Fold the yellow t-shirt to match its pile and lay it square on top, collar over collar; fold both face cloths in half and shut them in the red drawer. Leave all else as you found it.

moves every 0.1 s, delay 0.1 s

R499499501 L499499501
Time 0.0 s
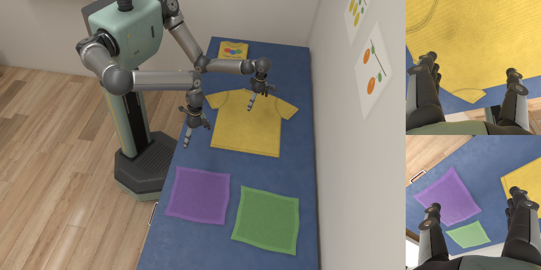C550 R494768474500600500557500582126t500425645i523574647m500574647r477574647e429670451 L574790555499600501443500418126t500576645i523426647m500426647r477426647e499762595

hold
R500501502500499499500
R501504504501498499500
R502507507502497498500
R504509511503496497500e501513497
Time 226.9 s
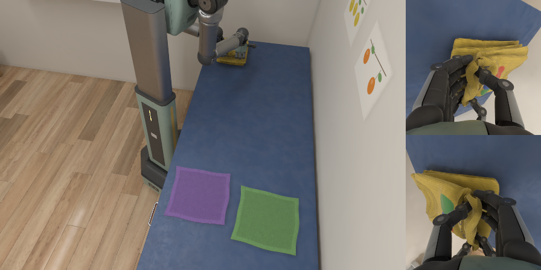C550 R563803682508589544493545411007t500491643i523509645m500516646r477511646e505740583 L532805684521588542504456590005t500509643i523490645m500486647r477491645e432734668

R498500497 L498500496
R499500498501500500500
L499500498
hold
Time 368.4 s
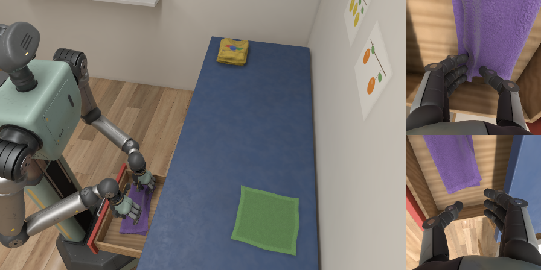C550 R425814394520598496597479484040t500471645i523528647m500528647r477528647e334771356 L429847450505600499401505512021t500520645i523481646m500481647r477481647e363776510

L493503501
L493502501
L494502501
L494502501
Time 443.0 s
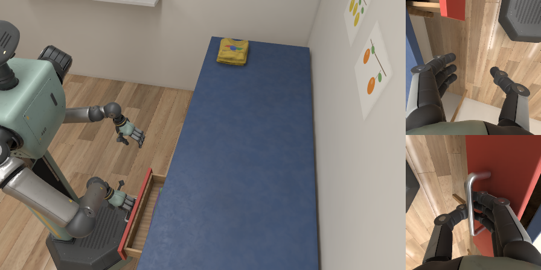C550 R418846418558581491580441488000t500493643i523497642m500506645r477499642e401746356 L412812495525597496405526516065t500543645i523459647m500460646r477459647e308764493

R524496495t500519490
R524496495
R525496494
R524496495m500492497r500499500
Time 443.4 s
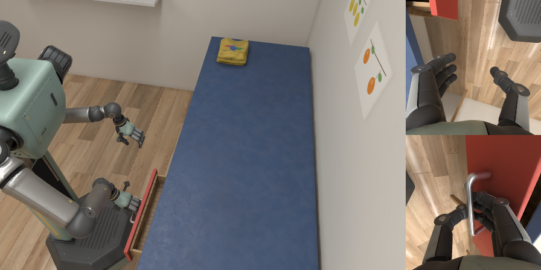C550 R425846417559581491580441488000t500493643i523497642m500506645r477499642e402744355 L412812495525597496405526516065t500543645i523459647m500460646r477459647e308764493

R524496495
R524497495
R524497495
R522496495
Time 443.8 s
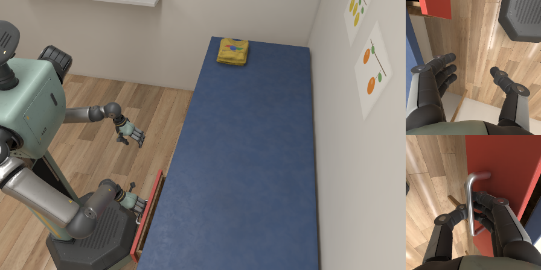C550 R432846416559580491580441488000t500493643i523497642m500506645r477498642e403742354 L412812495525597496405526516065t500543645i523459647m500460646r477459647e308764493

R521496495e503495499
R518496496e503495500
R516496497e502497499
R513496497i500499500e501498498
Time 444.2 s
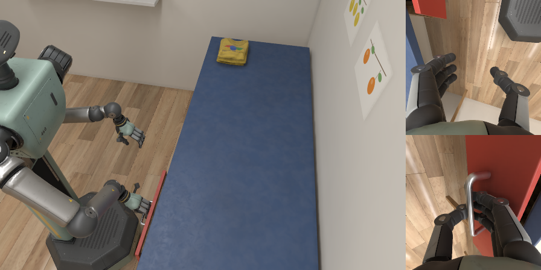C550 R437846415559581491580441488000t500493643i523497642m500506645r477498642e404741354 L412812495525597496405526516065t500543645i523459647m500460646r477459647e308764493

Re500499498
Rm500491497
hold
Rm500491496
R509497498
R511497498r500499500
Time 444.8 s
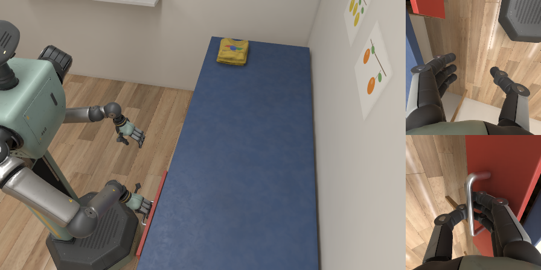C550 R438846415559580491580441488000t500493643i523496642m500506646r477498642e404741354 L412812495525597496405526516065t500543645i523459647m500460646r477459647e308764493

R512496497t500520489
R513496497
R514496497
R514496497
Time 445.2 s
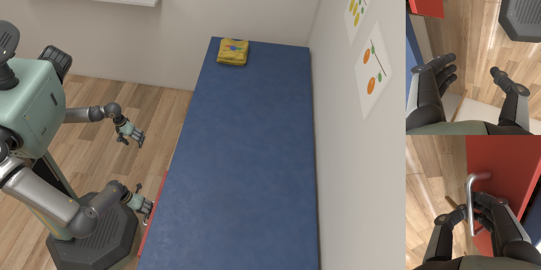C550 R440846415559581491580441488000t500493643i523496642m500505645r477497642e404741354 L412812495525597496405526516065t500543645i523459647m500460646r477459647e308764493

R514496497
R514496497
R514496497
R514496497
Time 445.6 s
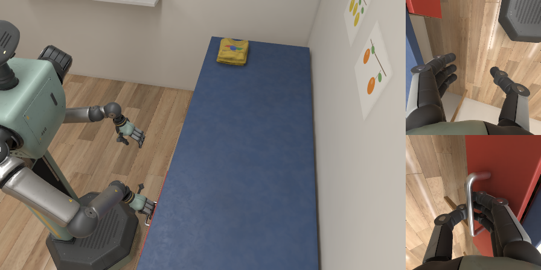C550 R442846414559580491580441488000t500493643i523496642m500505645r477497642e405740354 L412812495525597496405526516065t500543645i523459647m500460646r477459647e308764493

R514496497
R514496497e503497501
R514496497e503497502
R514496497500501500500e502497501
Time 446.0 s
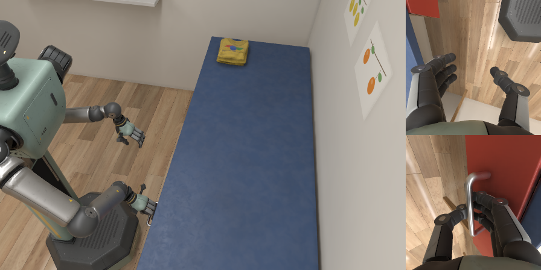C550 R445846414559580491580441488000t500493643i523496642m500505645r477497642e405740354 L412812495525597496405526516065t500543645i523459647m500460646r477459647e308764493

R514496498
R514496498
R515496497
R517496496
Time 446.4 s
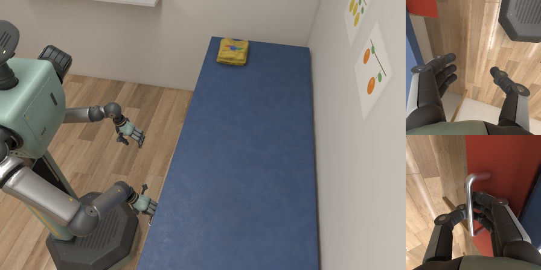C550 R447846414558581491580441488000t500493643i523496642m500505645r477497642e406739355 L412812495526597496405526516065t500543645i523459647m500460646r477459647e308764493

R518496496
R500500500500500500500
hold
hold
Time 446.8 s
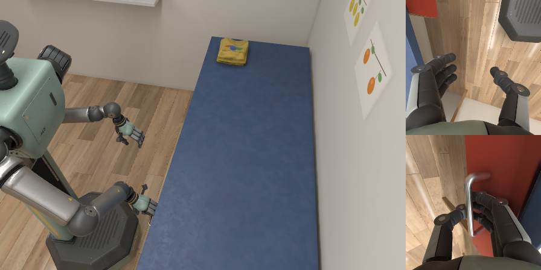C550 R446846414559580491579440488000t500494643i523496642m500506645r477497642e405739355 L412812495526597496405526516065t500543645i523459647m500460646r477459647e308764493

Ri500499500m500489495
hold
Rt500518490
hold
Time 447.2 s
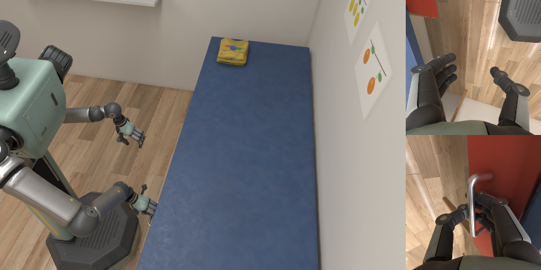C550 R446847414559581492580441489000t500496643i523495642m500507646r477497642e405739355 L412812495525597496405526516065t500543645i523459647m500460646r477459647e308764493

R502496500t500514493i500503501m500491497r500502501
R501493500t500505498i500507503m500495499r500506503
R500492500t500493501i500515504m500502500r500513504
R499492500t500496501i500510504m500499500r500509504
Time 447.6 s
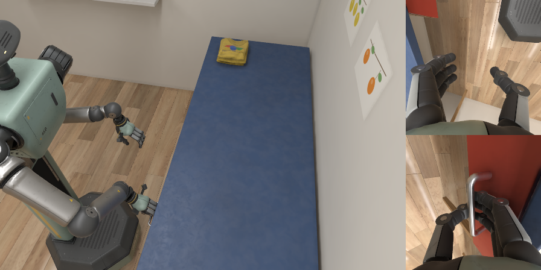C550 R446846414559581491580441489000t500493644i523499644m500508647r477500644e405739354 L413812495525597496405526516065t500543645i523459647m500460646r477459647e308764493

R497493501t500495500i500509502m500504500r500508502
R497495500t500499500i500503501m500503501r500504501
R497496500t500497499i500505500m500506500r500506500
R497497500t500501498i500502500m500502500r500502500
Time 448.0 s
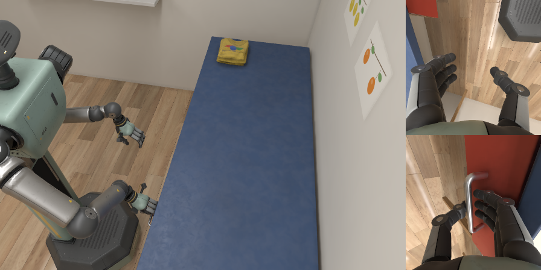C550 R445844414559580491580441488007t500485646i523509646m500510647r477509646e405739353 L412812495525597496405526516065t500543645i523459647m500460646r477459647e308764493

R497497500t500498498i500505500m500504500r500505500
R497497500t500495498i500507500m500506500r500508500
R498497500t500491498i500510500m500509500r500510500
R498498500t500492499m500508500r500510501
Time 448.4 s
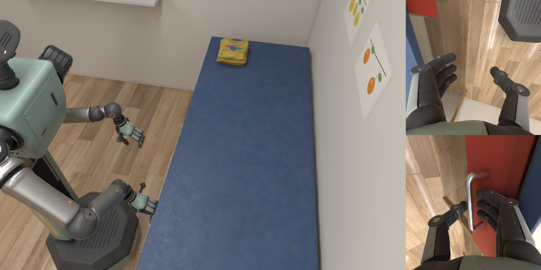C550 R445843414559581491580441488017t500480644i523515646m500515646r477514646e405739352 L412812495525597496405526516065t500543645i523459647m500460646r477459647e308764493

R499498500t500496500r500510501
Rt500500501m500505500r500509501
Rr500508501
Rm500504501r500508501
Rm500504501r500508501
R501497500m500504501r500509501
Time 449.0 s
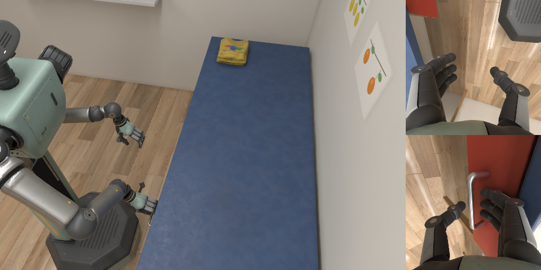C550 R444843414558581491580441488027t500476645i523522646m500521646r477520646e404739352 L412812495525597496405526516065t500543645i523459647m500460646r477459647e308764493

R500495500m500504501r500509502e502498500
R498493501e501498499
R496491501e498500497
R493489501499500501500m500499500e496501495
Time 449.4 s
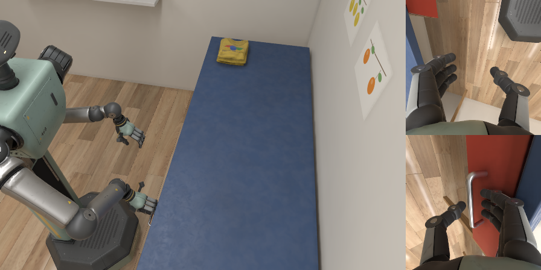C550 R443841415559581491580441488030t500476645i523522646m500524647r477523647e405739352 L412812495525597496405526516065t500543645i523459647m500460646r477459647e308764493

R490487502t500499500i500501500
R488486501r500498499
R487486501t500498500i500502500m500500499r500496499
R486484501500500501500t500496500i500504500m500503499r500499499
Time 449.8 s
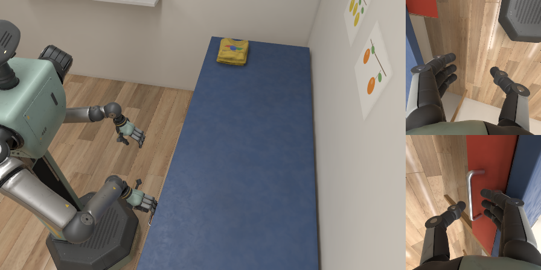C550 R440836415558581491580441489030t500476645i523522647m500523647r477528647e403739348 L412812495525597496405526516065t500543645i523459647m500460646r477459647e308764493

R483483500500500503500t500498500i500502500m500501500r500498500
R481482498500500503500t500496500i500504500m500504500r500502500
R480482496500500502500t500499500i500502500m500502500r500501500
R480483494501501503500t500496500i500505500m500505500r500504500
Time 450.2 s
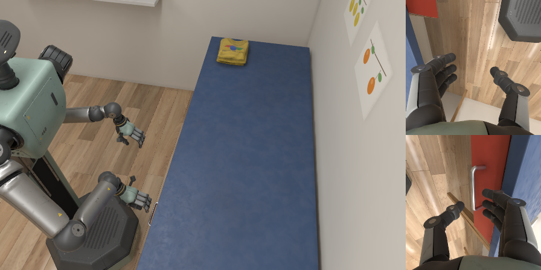C550 R433829415555583491582444489034t500473645i523525647m500525646r477526647e395744343 L412812495525597496405526516065t500543645i523459647m500460646r477459647e308764493

R480484493501501504500t500499500i500501500m500501500r500501500
R479485490501500504500t500496500i500504500m500504500r500504500
R479486489501500505500t500499500i500501500m500501500r500501500
R477487487501501505500t500495500i500504500m500504500r500504500
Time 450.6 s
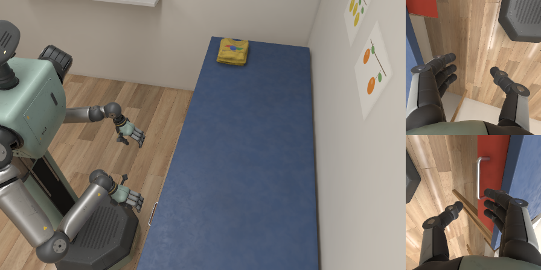C550 R424822411551586492585449488040t500470645i523529647m500529646r477529647e379752336 L412812495525597496405526516065t500543645i523459647m500460646r477459647e308764493

R475488484501501505500t500499500i500501500m500501500r500501500
R476487482501500505500t500496500i500504500m500504500r500504500
R475489480501501505500t500499500i500501500m500501500r500501500
R475490479500501504500t500495500i500504500m500504500r500504500
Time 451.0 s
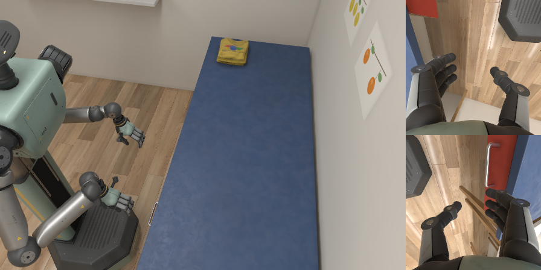C550 R414816404543590494589456487046t500468645i523531647m500531646r477531647e349764338 L412812495525597496405526516065t500543645i523459647m500460646r477459647e308764492

R477491480500501504500t500499500i500501500m500501500r500501500
R481493482500501503500t500496500i500504500m500504500r500504500
R486495487500501502500t500493500i500506500m500506500r500506500
R493497492t500490500i500509500m500510500r500510500
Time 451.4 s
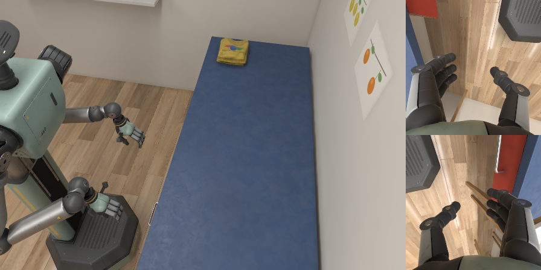C550 R405813395538592494591462485051t500465645i523534647m500534646r477534647e322768347 L412812495526597496405526516065t500543645i523459647m500460646r477459647e308764493

Rt500488500i500511500m500511500r500511500
Ri500509500m500509500r500509500
Rt500494500
hold
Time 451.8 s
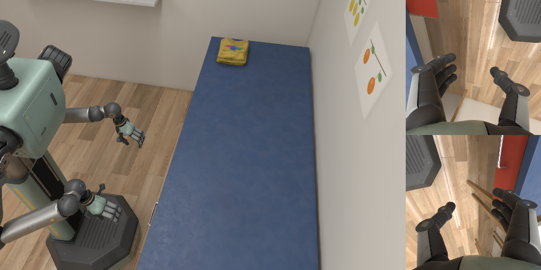C550 R403812393537593494591462485074t500454645i523545647m500545647r477545647e318767349 L412812495525597496405526516065t500543645i523459647m500460646r477459647e308764493

hold
hold
hold
hold
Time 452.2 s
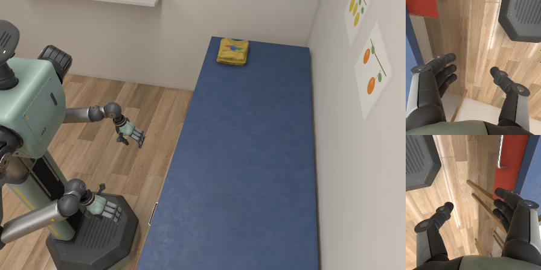C550 R403812393537593494591462485078t500451645i523547647m500547647r477547647e318767349 L412812495525597496405526516065t500543645i523459647m500460646r477459647e308764493

hold
hold
hold
hold
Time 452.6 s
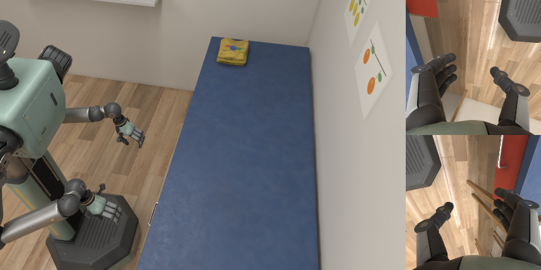C550 R403812393537593494591462485078t500451645i523547647m500547647r477548647e318767349 L412812495525597496405526516065t500543645i523459647m500460646r477459647e308764493

done
